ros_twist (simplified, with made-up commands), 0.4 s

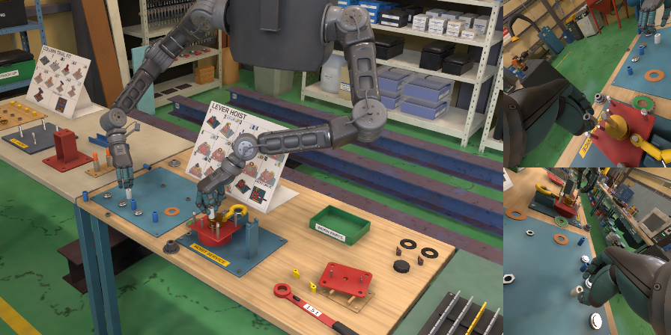R 342 -425 66, 0 1 -100, 73 68 1, 28, tips 15 25 124, 21 68 125, 4 69 125, -12 69 122. L 476 -35 133, -1 1 -100, -66 75 1, 8, tips 15 -34 124, 24 -57 126, 6 -58 125, -10 -43 56. Base. Camera 1636 538 947, -83 -32 -46, -37 93 2

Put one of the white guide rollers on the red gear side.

right_twist: {linear: {x: 0.000, y: 0.000, z: 0.000}, angular: {x: 0.00, y: 0.00, z: 0.00}}
right_gripper: {position: 0.028}
right_thumb: {thumb_x: 0.000, thumb_y: 0.000, thumb_z: 0.000}
right_index: {index_x: 0.000, index_y: 0.000, index_z: 0.000}
right_middle: {middle_x: 0.000, middle_y: 0.000, middle_z: 0.000}
right_ring: {ring_x: 0.000, ring_y: 0.000, ring_z: 0.000}
left_twist: {linear: {x: 0.001, y: 0.000, z: -0.023}, angular: {x: 0.00, y: 0.00, z: 0.00}}
left_gripper: {position: 0.000}
left_thumb: {thumb_x: 0.000, thumb_y: 0.005, thumb_z: 0.005}
left_index: {index_x: -0.001, index_y: -0.006, index_z: 0.002}
left_middle: {middle_x: 0.000, middle_y: -0.006, middle_z: 0.003}
left_ring: {ring_x: 0.000, ring_y: 0.000, ring_z: 0.000}
cmd_vel: {linear: {x: 0.000, y: 0.000}, angular: {z: 0.000}}
